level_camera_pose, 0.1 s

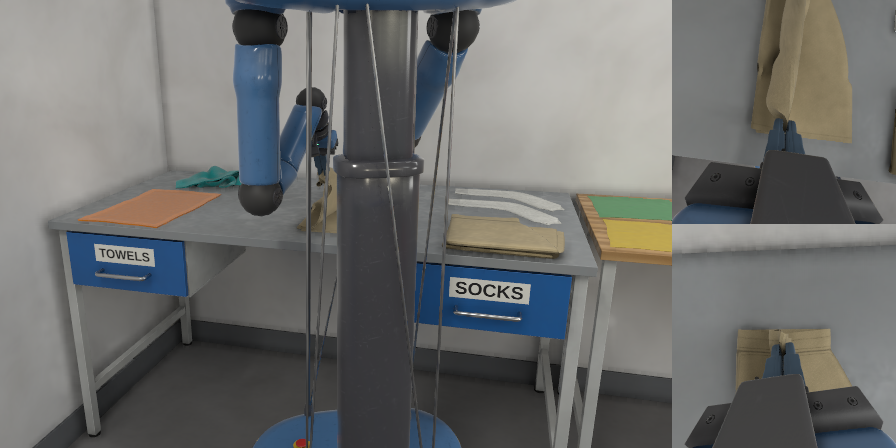R 73 458 2077, 2 87 49, 100 1 -6, 7. L -36 363 1689, 12 89 45, 96 0 -26, 6. Base. Camera 1319, 0 30 96, 100 0 0
R518615769502587549600501494007 L491591672512589545596500474006 B500500500

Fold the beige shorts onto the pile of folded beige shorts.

R519615769501587549600502494008 L494592672511590542596500474007
